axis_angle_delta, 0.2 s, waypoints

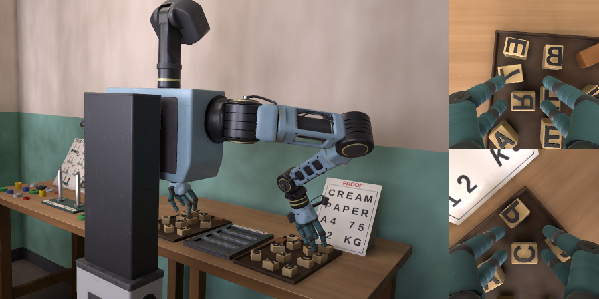R 454 -268 46, 31 -28 -91, -68 -73 -1, 47, tips 19 -32 131, 19 32 131, -19 32 131, -19 -32 131. L 434 275 57, 41 0 -91, 0 -100 -1, 47, tips 19 31 131, 19 -32 131, -19 -32 131, -19 31 131. Base. Camera -718 -772 484, 79 60 -12, 60 -80 4

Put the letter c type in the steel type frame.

right position: 0.0 0.0 -1.0; rotation: -0.57 0.46 0.68 0.8; thumb: 0.0 0.0 0.0; index: 0.0 0.0 0.0; middle: 0.0 0.0 0.0; ring: 0.0 0.0 0.0
left position: 0.0 0.1 0.0; gripper: 4.7; thumb: 0.0 0.0 -0.1; index: 0.0 0.0 0.0; middle: 0.0 0.0 0.0; ring: 0.0 0.0 0.0
base: 0.0 0.0 0.0
